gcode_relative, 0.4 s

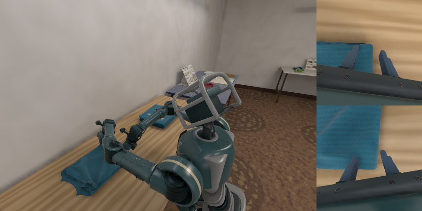R 504 70 819, 43 12 -90, 25 -97 -1, 51. L 711 71 820, 49 -6 -87, -13 -99 0, 48. Base. Camera -123 594 1530, 52 -74 -43, -82 -58 1

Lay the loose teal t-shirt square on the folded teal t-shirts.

T1 G91 G1 X0.2 Y-1.0 Z-24.3
T2 G91 G1 X-0.1 Y0.3 Z-24.5
